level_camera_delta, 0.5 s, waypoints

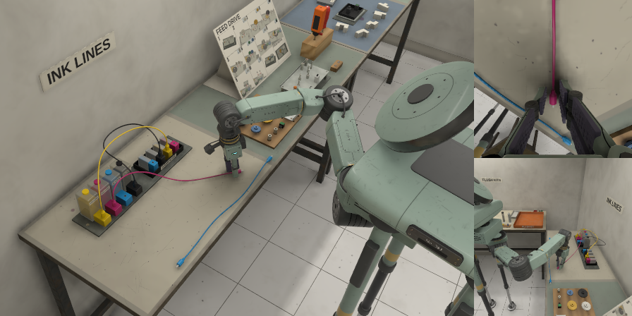R 60 1171 1141, 14 99 4, -29 0 96, 21. Base. Camera 1192, 4 70 71, 100 -6 0

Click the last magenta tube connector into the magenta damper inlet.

R500501500500500500479 B500500500
